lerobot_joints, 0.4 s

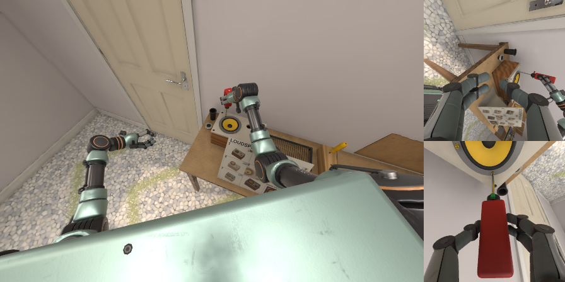R joints 27 3 81 8 -67 -98, 706 -240 1092, 65 8 -76, -12 99 0, 35, tips 0 -26 145, 12 26 146, -12 26 146. L joints 12 19 81 66 -70 111, 577 209 1030, 41 -68 -61, 32 -52 79, 17, tips 0 17 145, 12 -16 147, -12 -17 147. Torso joints 924. Base. Camera 121 -14 1670, 50 -11 -86, -21 -98 0
{"right_j1.pos": 26.9, "right_j2.pos": 3.0, "right_j3.pos": 81.1, "right_j4.pos": 8.1, "right_j5.pos": -67.4, "right_j6.pos": -97.7, "right_grip.pos": 28, "right_thumb_x.pos": 0.0, "right_thumb_y.pos": -26.3, "right_thumb_z.pos": 144.9, "right_index_x.pos": 11.5, "right_index_y.pos": 25.7, "right_index_z.pos": 145.6, "right_middle_x.pos": -11.5, "right_middle_y.pos": 26.2, "right_middle_z.pos": 145.7, "left_j1.pos": 12.0, "left_j2.pos": 19.0, "left_j3.pos": 81.2, "left_j4.pos": 66.4, "left_j5.pos": -70.4, "left_j6.pos": 111.4, "left_grip.pos": 13, "left_thumb_x.pos": 0.0, "left_thumb_y.pos": 17.3, "left_thumb_z.pos": 145.0, "left_index_x.pos": 11.5, "left_index_y.pos": -16.5, "left_index_z.pos": 146.8, "left_middle_x.pos": -11.5, "left_middle_y.pos": -16.5, "left_middle_z.pos": 146.8, "t1.pos": 924.3, "forward.pos": 0.0, "left.pos": 0.0, "turn_left.pos": 0.0}

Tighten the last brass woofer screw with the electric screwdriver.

{"right_j1.pos": 27.3, "right_j2.pos": 4.6, "right_j3.pos": 80.6, "right_j4.pos": 12.5, "right_j5.pos": -68.0, "right_j6.pos": -102.1, "right_grip.pos": 16, "right_thumb_x.pos": 0.0, "right_thumb_y.pos": 11.2, "right_thumb_z.pos": 126.2, "right_index_x.pos": 11.5, "right_index_y.pos": -3.5, "right_index_z.pos": 134.6, "right_middle_x.pos": -11.5, "right_middle_y.pos": -3.5, "right_middle_z.pos": 134.5, "left_j1.pos": 11.9, "left_j2.pos": 19.0, "left_j3.pos": 81.3, "left_j4.pos": 66.4, "left_j5.pos": -70.4, "left_j6.pos": 111.3, "left_grip.pos": 13, "left_thumb_x.pos": 0.0, "left_thumb_y.pos": 17.5, "left_thumb_z.pos": 145.0, "left_index_x.pos": 11.5, "left_index_y.pos": -16.4, "left_index_z.pos": 146.9, "left_middle_x.pos": -11.5, "left_middle_y.pos": -16.4, "left_middle_z.pos": 146.9, "t1.pos": 924.5, "forward.pos": -0.1, "left.pos": 0.0, "turn_left.pos": 0.0}
